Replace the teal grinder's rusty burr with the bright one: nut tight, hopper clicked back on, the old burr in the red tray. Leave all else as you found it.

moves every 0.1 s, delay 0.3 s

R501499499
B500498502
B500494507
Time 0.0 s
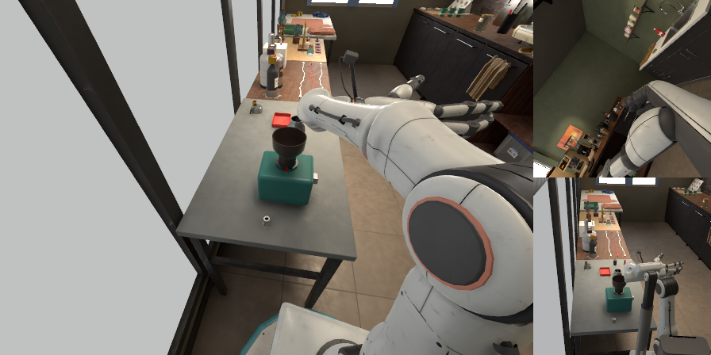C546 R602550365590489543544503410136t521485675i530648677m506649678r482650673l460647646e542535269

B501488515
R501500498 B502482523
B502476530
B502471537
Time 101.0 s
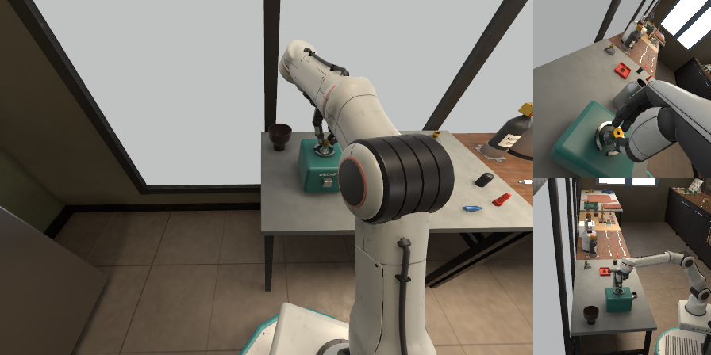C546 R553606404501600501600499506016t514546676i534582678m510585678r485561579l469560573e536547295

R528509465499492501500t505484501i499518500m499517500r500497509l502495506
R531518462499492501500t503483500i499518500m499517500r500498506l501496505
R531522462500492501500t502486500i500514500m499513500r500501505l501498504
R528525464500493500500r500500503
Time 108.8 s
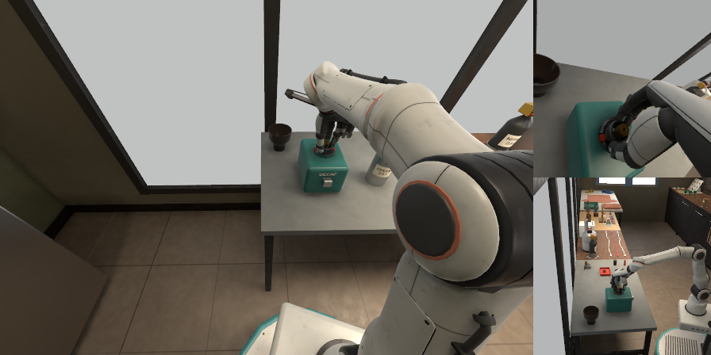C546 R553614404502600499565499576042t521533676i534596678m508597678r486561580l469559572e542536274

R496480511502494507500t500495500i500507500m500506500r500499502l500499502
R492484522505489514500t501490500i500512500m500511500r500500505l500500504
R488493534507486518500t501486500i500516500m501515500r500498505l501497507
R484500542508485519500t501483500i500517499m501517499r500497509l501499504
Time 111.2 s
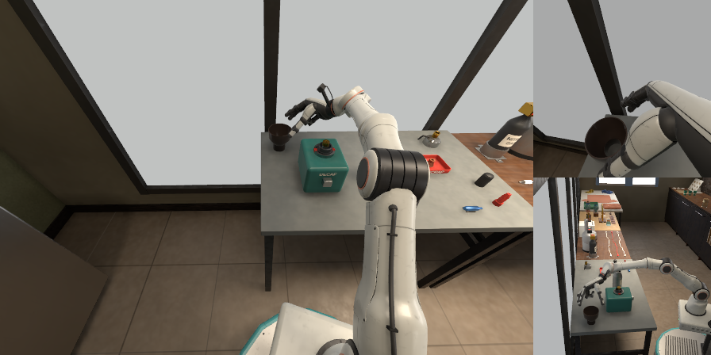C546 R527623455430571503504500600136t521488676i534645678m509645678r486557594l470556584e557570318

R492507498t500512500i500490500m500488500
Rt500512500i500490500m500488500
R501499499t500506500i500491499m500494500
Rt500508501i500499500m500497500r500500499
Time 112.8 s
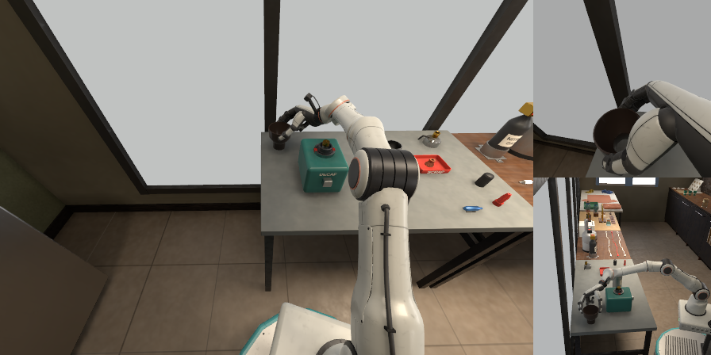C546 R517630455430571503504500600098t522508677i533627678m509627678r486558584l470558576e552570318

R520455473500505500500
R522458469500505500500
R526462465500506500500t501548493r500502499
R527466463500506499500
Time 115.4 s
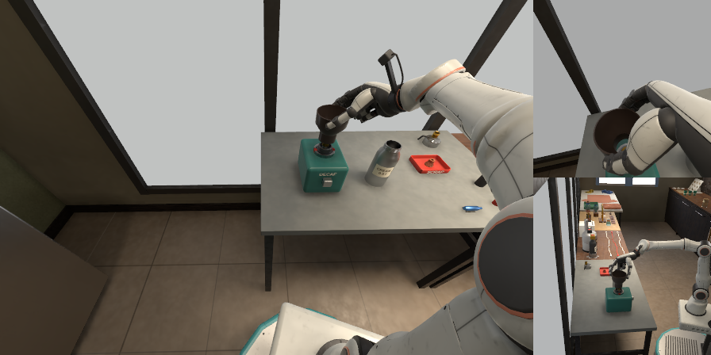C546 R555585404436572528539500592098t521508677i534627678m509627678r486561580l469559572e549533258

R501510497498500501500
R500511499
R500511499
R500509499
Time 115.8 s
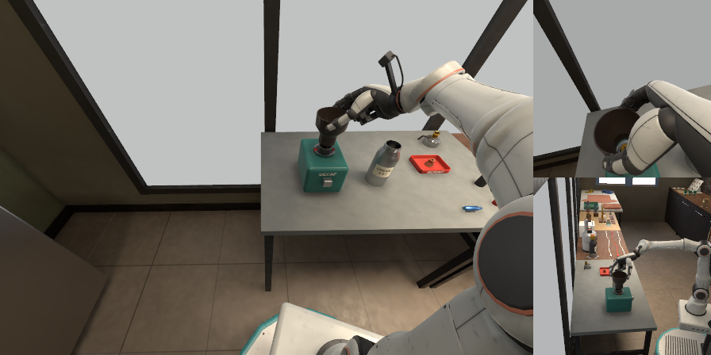C546 R555587403435572526539503592098t521508677i534627678m509627678r486561580l469559572e549533259

R500509499
R500509499
R500509499
R500510498
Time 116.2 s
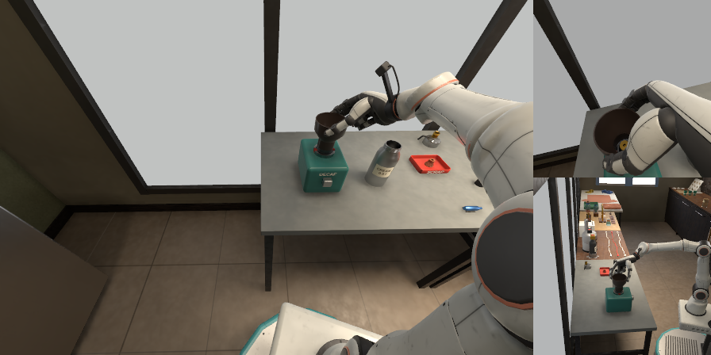C546 R555592403435571526539503592098t521508677i534627678m509627678r486561580l469559572e549533260

R500510498t504547493i498476499
R500513499
R501515499
R500517499t501549492i497478499m498476496
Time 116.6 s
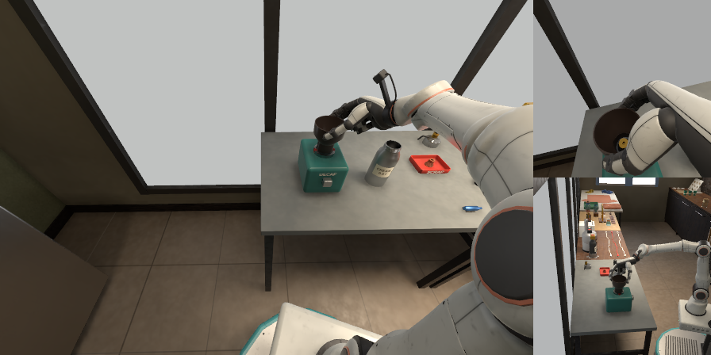C546 R555595403435571527539502592098t522508677i535627678m510627678r486561580l469559572e550533260

R499518499
R499518499
hold
hold
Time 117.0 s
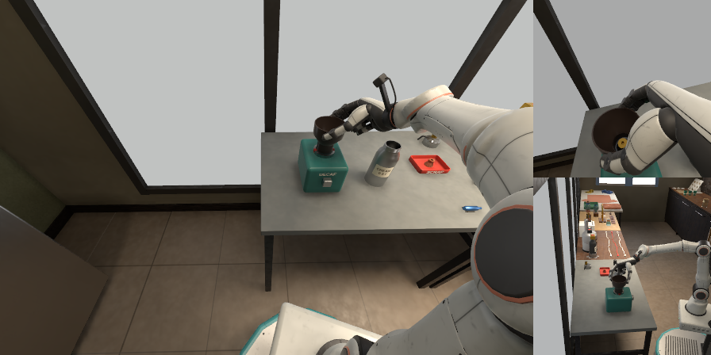C546 R555596404435571527539500592098t526508677i535627678m510627678r486561580l469559572e550533261

R499512499
R499506499
R499500500
R499496499
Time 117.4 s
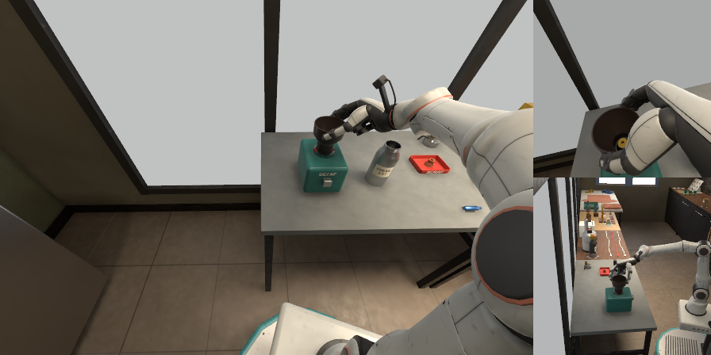C546 R555596404435571528539499592098t527508677i536627678m510626677r486561580l469559572e550533261

R500496499
hold
Rt503548493
hold
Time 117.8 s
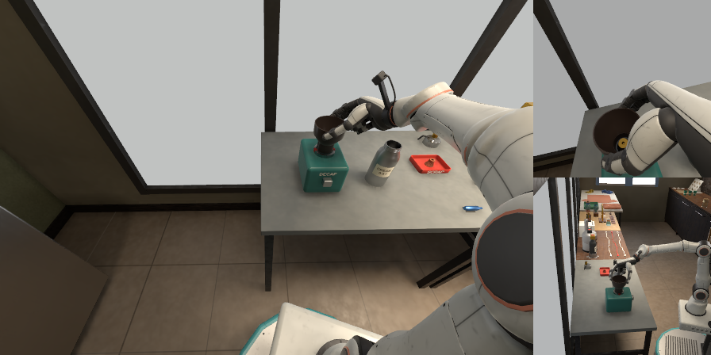C546 R555595403436572527540501592098t523508677i534627678m509627677r486561580l469559572e549533259

hold
R501496499t505549493
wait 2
R501497498t503525499i499489501m500488499
R501498498t500501500i501500500m500499500
Rt500499500i500501500m500501500
R501499498t500499500i500502500m500501500
Rt501499500i500502500m500502500
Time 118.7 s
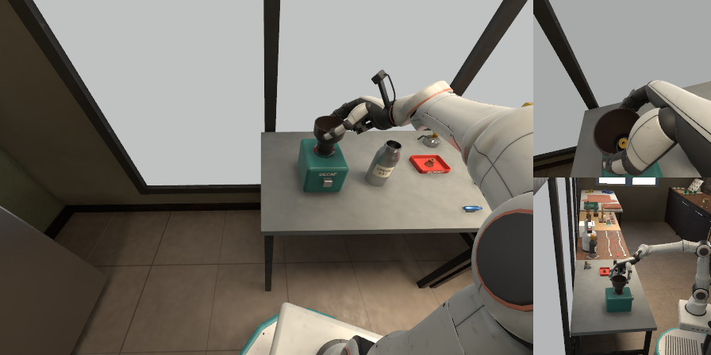C546 R555595403436572527540501592099t522507677i533628678m508627677r486561580l469559572e549533259

R501499499t501498500i500502500m500502500
R505493497t500491500i500507500m500508500r500497504l501498505
R509485495t500487499i500511500m500513500r500498504l500498504
R516474493t499485499i500514500m500516500r500497509l501497508
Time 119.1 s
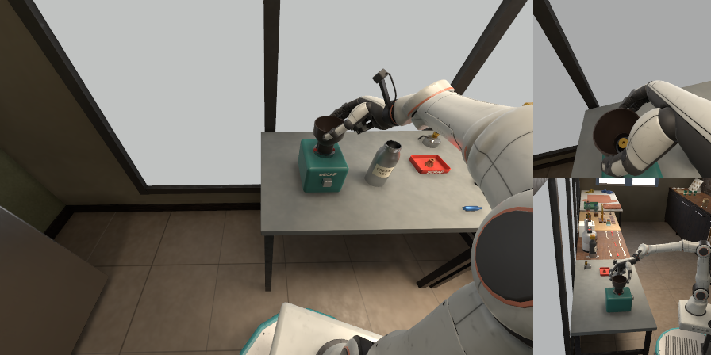C546 R555595403435571526539502592104t522505677i534630678m508630677r486561580l469559572e549533260

R521465492t500487498i500510499m501512500r500499506l500499505
R524460490i500507499
R524460489r500500503l500500502
R521465491t500499500r500500503l501500502
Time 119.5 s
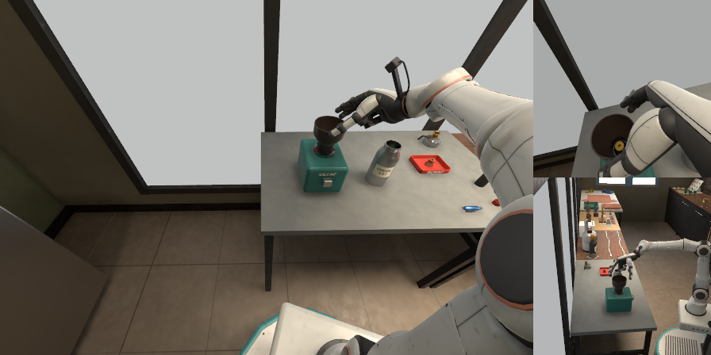C546 R560587401435571526540502592134t522489676i534645678m508645678r486558587l469556578e550533259

R517473493i500503499l501500502
R512481495r500500503l501500502
R507488497l500500502
R503493498r500499502
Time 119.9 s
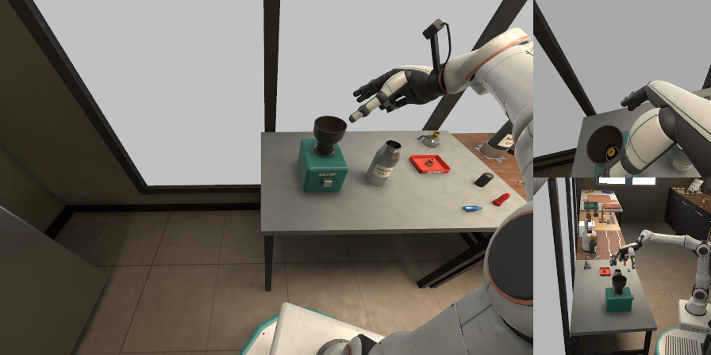C546 R569571397435572526540502592136t522484675i534647678m509649678r486558591l469556582e551533258

Rl500499501
R500499499
hold
hold
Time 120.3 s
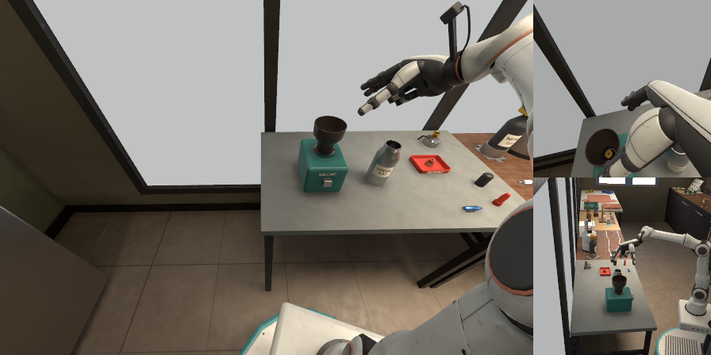C546 R572567396435572526540503592136t522484675i534648677m509649678r486557594l469556584e552533259

hold
hold
hold
hold
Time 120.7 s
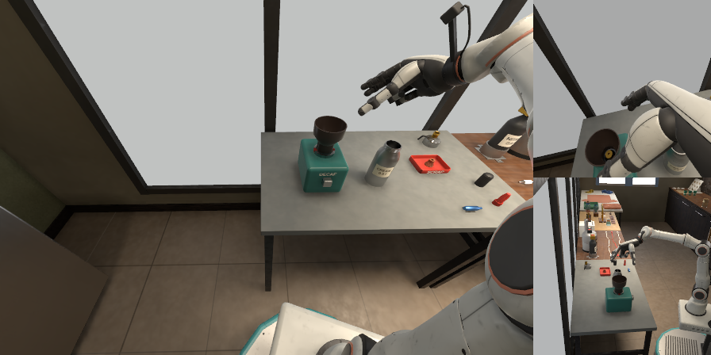C546 R572567396435572526539503592136t522484675i534648677m509649678r486557594l469555584e552533259

hold
hold
hold
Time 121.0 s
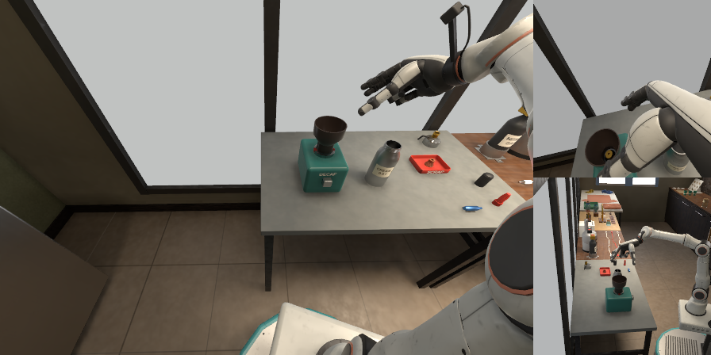C546 R572567396435572526539503592136t522484675i534648677m509649678r486557594l469555584e552533259

hold
hold
hold
hold
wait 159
done
